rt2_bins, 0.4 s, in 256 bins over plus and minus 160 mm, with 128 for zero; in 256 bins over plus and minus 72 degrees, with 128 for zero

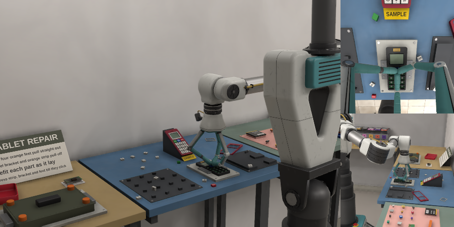R 454 -99 0, 0 -1 -100, -56 -83 1, 1, tips 0 -7 167, 5 3 167, -7 4 167. Base. Camera -651 942 608, 76 -59 -26, -62 -79 -1

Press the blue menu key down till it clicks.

0 128 128 116 128 128 128 255 128 133 124 122 125 124 134 124 124 128 128 128
